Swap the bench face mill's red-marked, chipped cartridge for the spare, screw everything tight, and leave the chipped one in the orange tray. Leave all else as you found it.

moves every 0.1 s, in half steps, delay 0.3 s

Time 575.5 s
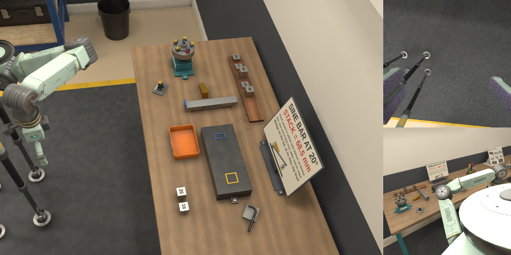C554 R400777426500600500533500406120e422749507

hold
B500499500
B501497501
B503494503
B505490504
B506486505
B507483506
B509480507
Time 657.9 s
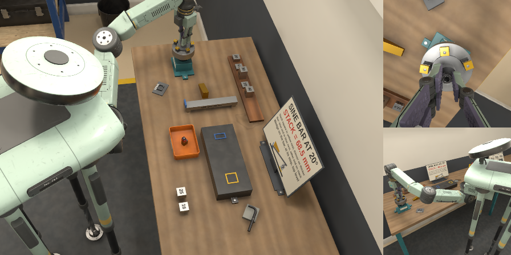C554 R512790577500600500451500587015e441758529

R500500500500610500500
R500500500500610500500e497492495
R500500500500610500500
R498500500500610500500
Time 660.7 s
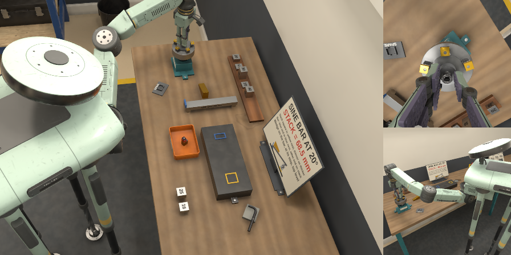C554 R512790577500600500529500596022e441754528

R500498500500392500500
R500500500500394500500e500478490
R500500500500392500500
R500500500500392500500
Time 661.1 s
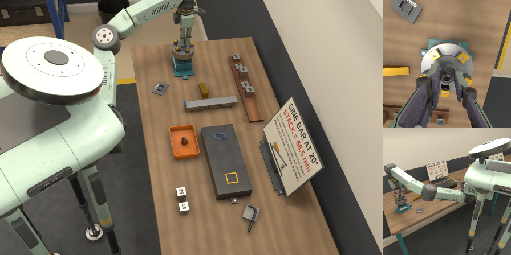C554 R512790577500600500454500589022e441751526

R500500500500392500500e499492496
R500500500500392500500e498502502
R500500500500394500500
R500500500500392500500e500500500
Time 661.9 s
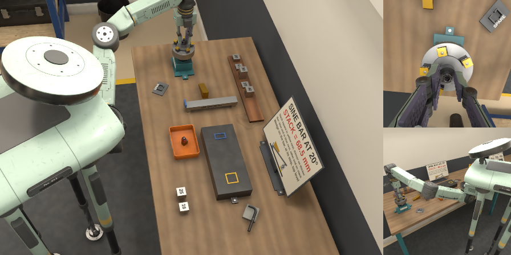C554 R512790577500600500413500452022e441748525

R500500500500392500500
R500500500500394500500
R500500500500420500500
R500498500500462500500
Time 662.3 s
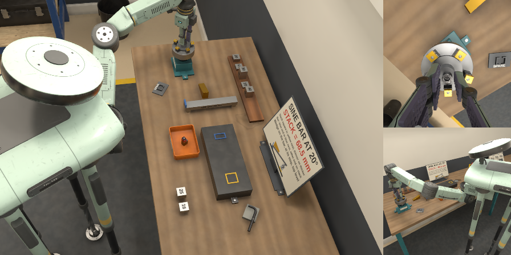C554 R512790578500600500472500404022e441747525

R500500500
R500500500500500500500
R500500500500500500490
hold
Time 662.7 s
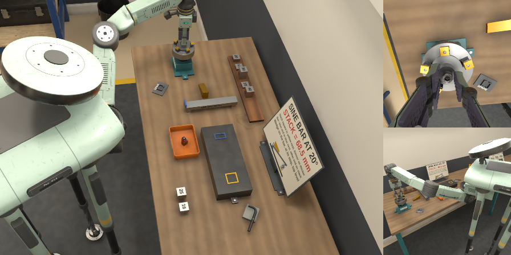C554 R512790577500600500508500400022e441746524

hold
hold
hold
R500500500500528500500
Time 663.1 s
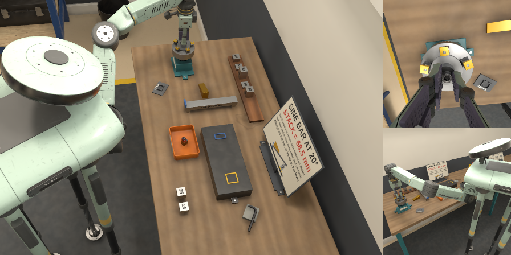C554 R512790577500600500508500400015e441746524

R500500502500572500500
R500500502500602500500
R500500500500610500500
R500500500500614500500
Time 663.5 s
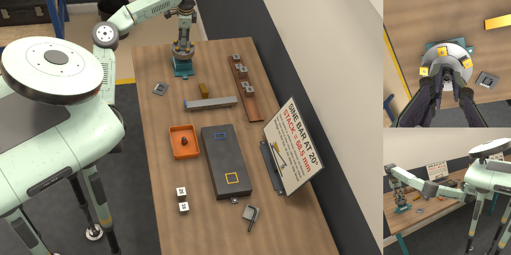C554 R512790577500600500483500401014e441747524

R500500500500612500500
R500500500500610500500
R500500500500610500500
R500500500500610500500
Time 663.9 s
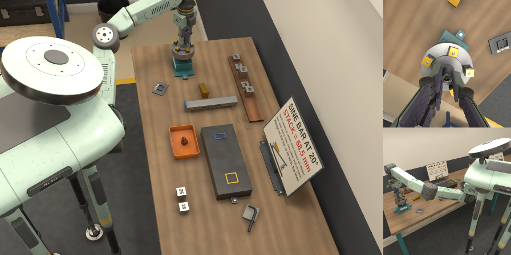C554 R512790577500600500416500445014e441750526

R500500500500612500500
R500500500500614500500
R500500500500614500500
R500500500498610500500
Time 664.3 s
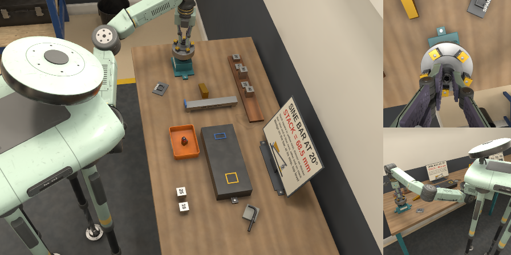C554 R512790578500600500403500523014e441754527

R500500500498610500500
R500500500500610500500
R500500500500612500500
R500500500500610500500
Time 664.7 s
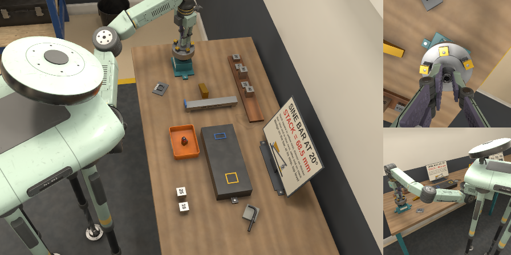C554 R512790578500600500451500587014e441756529

R498500500500610500500
R498500500500612500500
R498500500500610500500e500498500
R498500500500612500500
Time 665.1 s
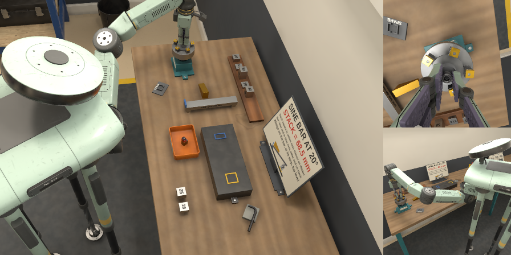C554 R512790577500600500532500595014e441759529

R498500500500614500500
R498500500500612502500
R498500500500610502500
R498500500500610500500
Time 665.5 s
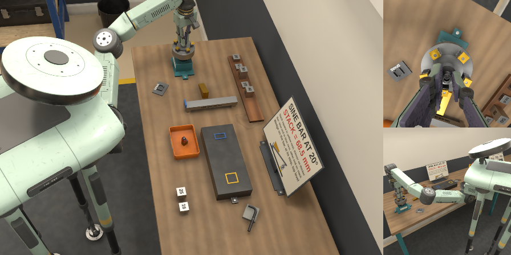C554 R512790577500600500591500541014e441760530

R498500500500612500507
R498500502500582500500
R500500500500540500500
hold
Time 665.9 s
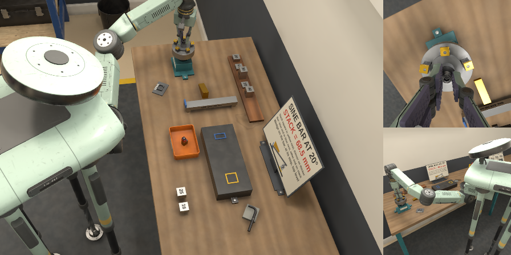C554 R512790577500600500593500462015e442761530

hold
R500500500500472500500e497478493
R500500500500428500500e496466489
R498498500500396500500
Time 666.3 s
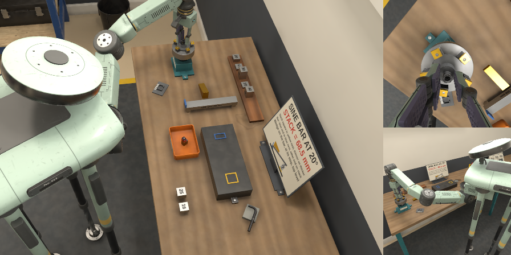C554 R512790577500600500584500446021e442762530

R500500500500388500500
R500500502500386500500
R500500500500388500500
R500498500500386500500
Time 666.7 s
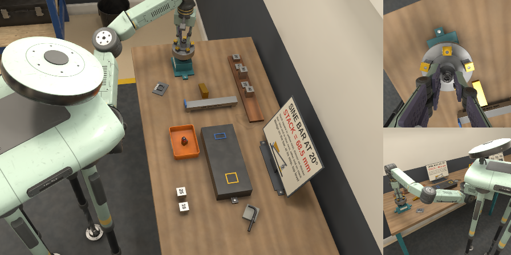C554 R512790577500600500600500509021e441756529

R500500500500388500500
R500500500500388500500
R498500500500388500500
R500498500500390498500
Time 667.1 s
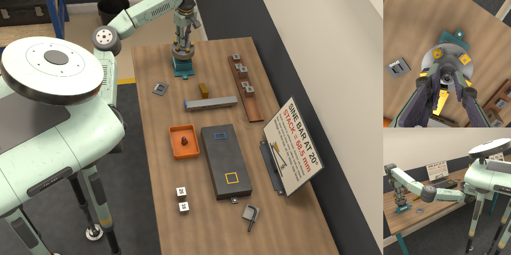C554 R512790577500600500561500579021e441754527

R500500500500390498500
R500500500500390500500
R500500500500388500500
R502500500500386500500
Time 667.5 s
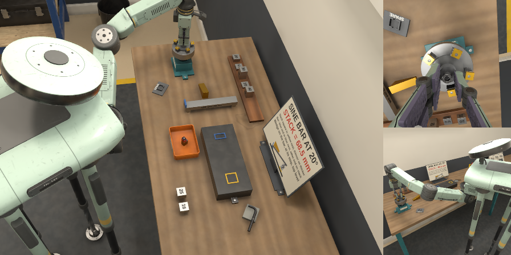C554 R512790577500600500483500599021e441751526

R500500500500388500500
R500498500500390500500e500496498
R500498500500388500500
R500500500500386500500e499510504
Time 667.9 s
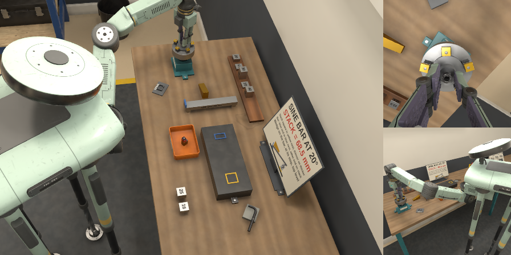C554 R512790577500600500416500554021e441747524

R500500500500388500500
R500500500500386500500
R500500500500390500500e498502502
R500500500500390500500
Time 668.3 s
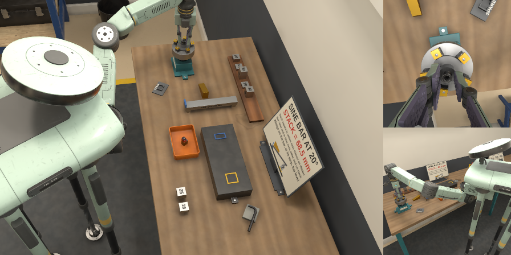C554 R512790577500600500404500474021e441748525

R500502502500388500500e498506502
R500500500500390500500e500506502
R500500498500388500500
R500500500500416500500
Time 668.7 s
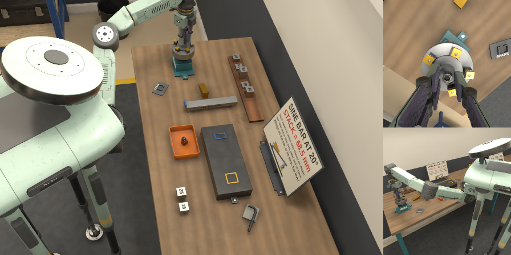C554 R512790578500600500453500412021e441748525

R500498500500460500500
R500498500500490500500
hold
R500500500500500500491
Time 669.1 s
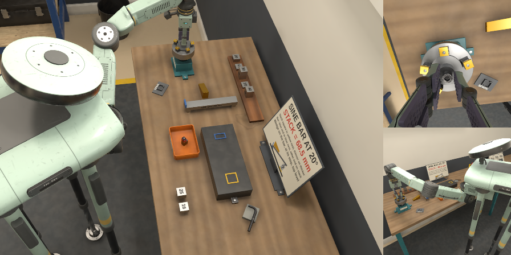C554 R512790577500600500510500400021e441747524

hold
hold
hold
hold
R500502500500530500500
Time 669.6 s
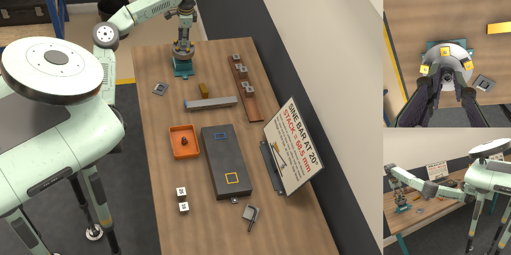C554 R512790577500600500510500401015e441747524

R500502500500574500500
R500502500500602500500
R500502500500610500500
R500502500500614500500
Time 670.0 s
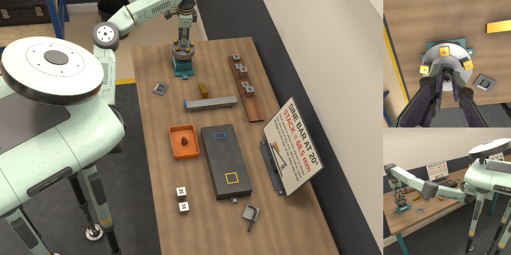C554 R512790577500600500495500400014e441748525

R500502500500612500500
R500502500500614500500
R500502500500612500500
R500502500500610500500
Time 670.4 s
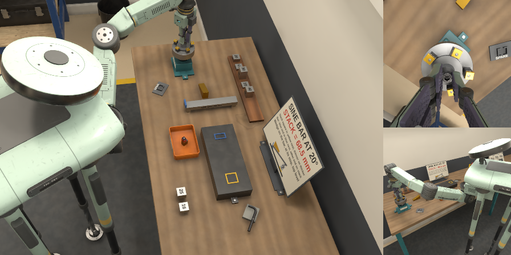C554 R512790577500600500424500435014e441751526

R500502500500612500500
R500502500500614500500
R500502500498610500500
R500502500498610500500
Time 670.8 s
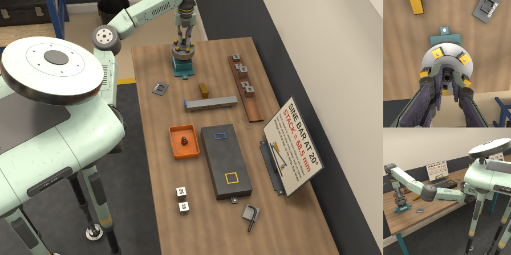C554 R512790577500600500401500512014e441754528

R500502500500612500500
R500502500500610500500
R500502500500610500500
R500502500500614500500
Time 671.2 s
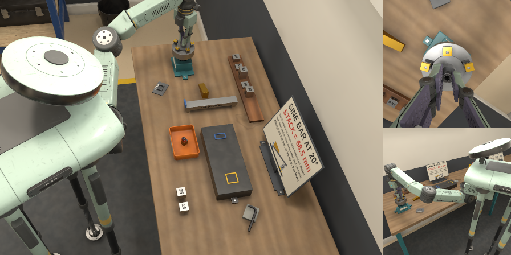C554 R512790577500600500442500581014e441757529

R500502500500610500500
R500502500500612500500e498498500
R500502500500612500500
R500502500500610502500
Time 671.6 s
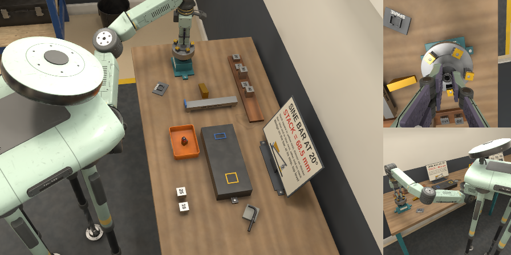C554 R512790577500600501520499598014e441759530

R500502500500610502500
R500502500500612500500
R500502500500612500500e500496500
R500502500500612502500e501488496
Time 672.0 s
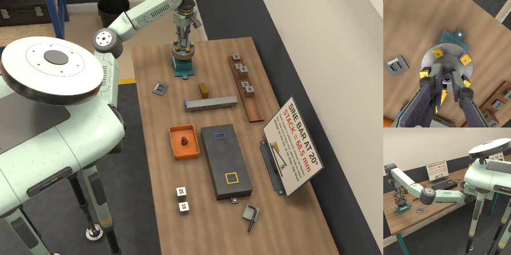C554 R512790577500600501585500553014e441760530

R500502500500610502508
R500502500500584500500
R500502500500540500500
hold
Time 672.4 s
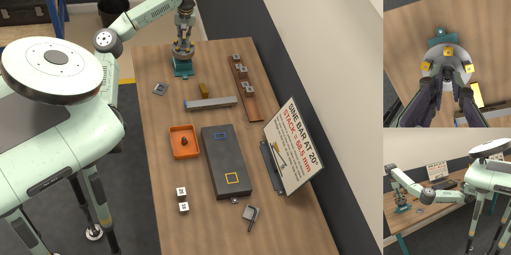C554 R512790577500600500596500473014e441759529

hold
R500500500500472500500
R500500500500428500500
R500500500500398500500
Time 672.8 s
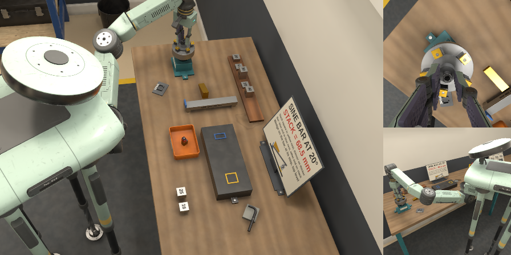C554 R512790577500600500585500448022e441759530

R500500500500388500500
R500500502500388500500
R500498500500386498500
R500498500500390498500
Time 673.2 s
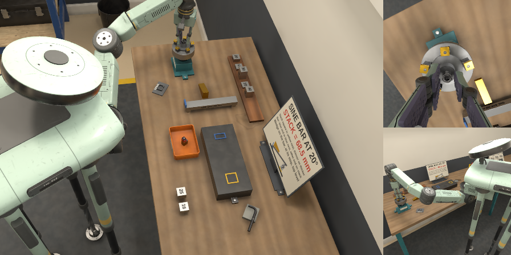C554 R512790577500600500600500500022e441758529

R500500500500388500500e498482491
R500500500500388500500
R500500500500390500500
R498500500500390500500
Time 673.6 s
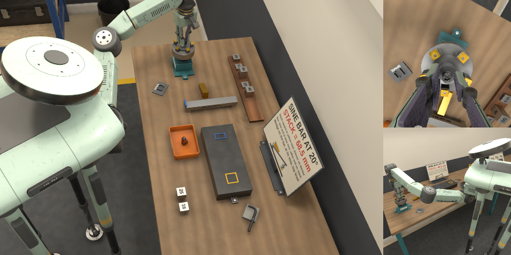C554 R512790577500600500568500574022e441755528

R500500500500390500500
R500500500500388498500
R500500500500388498500
R498498500500386500500
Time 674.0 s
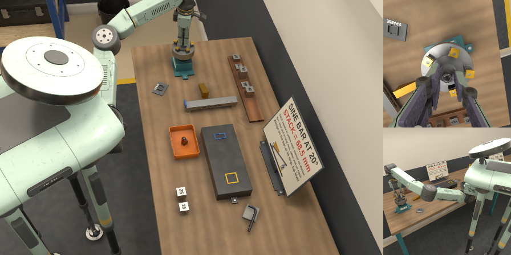C554 R512790577500600500492500600022e441751526

R502500500500390500500
R502500500500390500500e502498498
R500500500500388500500
R498500500500390500500e500496498
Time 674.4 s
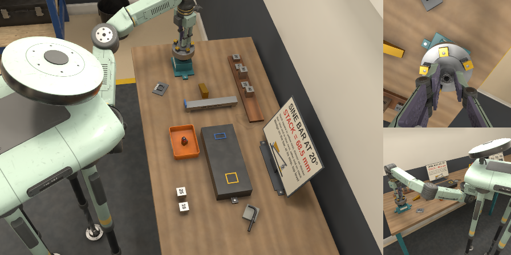C554 R512790577500600500421500562022e441748525

R500498500500388500500e498504502
R500500500500390500500
R500502500500388500500
R500500500500388500500e500504502
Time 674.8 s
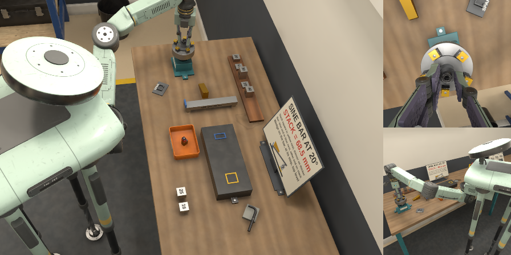C554 R512790577500600500401500485022e441748525

R500498500500388500500
R500500500500386500500
R500500500500390500500
R500498500500418498500
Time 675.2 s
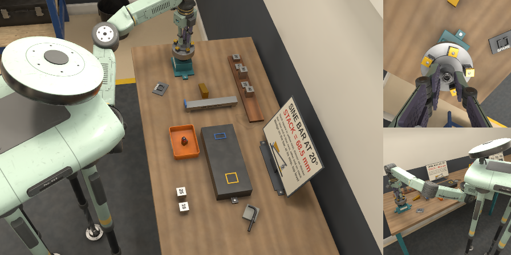C554 R512790577500600500444500417022e441748525

R500500500500462500500
hold
hold
R500500500500500500490
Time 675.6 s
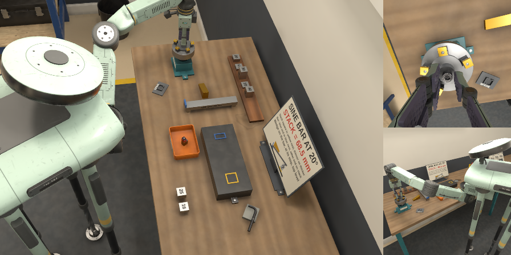C554 R512790577500600500508500400022e441745523

hold
hold
hold
R500500502500502500500
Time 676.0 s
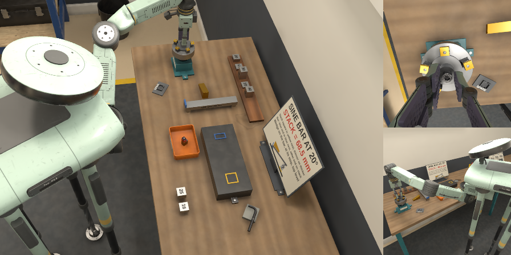C554 R512790577500600500510500400021e441745523

R500500502500530500500
R500500500500572500500
R500500500500600500500
R500500500500610500500
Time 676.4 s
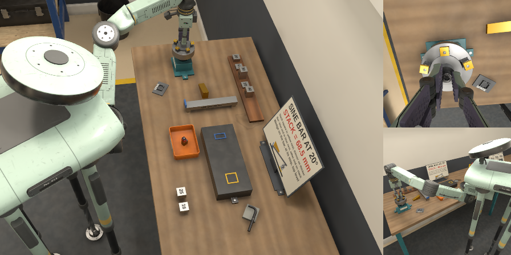C554 R512790577500600500507500400014e442745524

R500500500500610498500
R500500502500610498500
R500500500500612500500
R500500500500612500500
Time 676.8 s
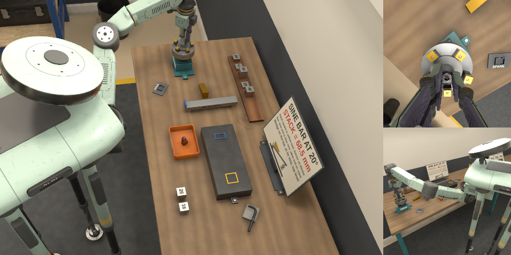C554 R512790577500600500438500421014e441749525

R500500500500612500500
R500500500500612500500
R500500500500610500500
R500500500500610500500
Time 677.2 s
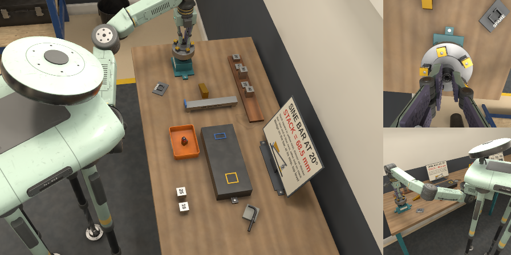C554 R512790577500600500400500492014e441752527

R500500500500614500500
R500500500500614500500
R500500500500610500500
R500500498500610500500
